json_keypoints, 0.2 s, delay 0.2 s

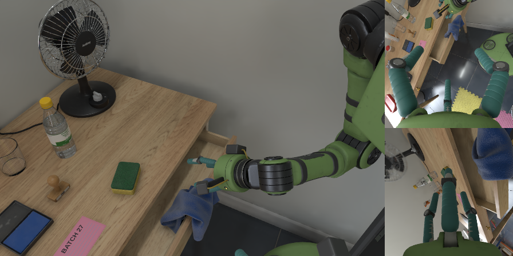R 384 -269 880, 43 -68 -59, -51 35 -79, 60. L 412 67 1049, 1 -77 -64, -100 1 -3, 102. Camera 561 197 1523, -23 -67 -70, -95 32 0
{"right": {"points": [331.7, -186.7, 950.7, 404.0, -282.8, 911.7, 363.5, -254.6, 848.8]}, "left": {"points": [410.7, 159.6, 1124.8, 350.6, 67.7, 1046.9, 472.5, 66.1, 1050.2]}}

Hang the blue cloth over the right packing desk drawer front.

{"right": {"points": [332.0, -186.1, 969.3, 403.9, -282.8, 930.7, 363.6, -254.6, 867.8]}, "left": {"points": [410.5, 159.7, 1125.1, 350.4, 67.9, 1047.1, 472.3, 66.3, 1050.5]}}
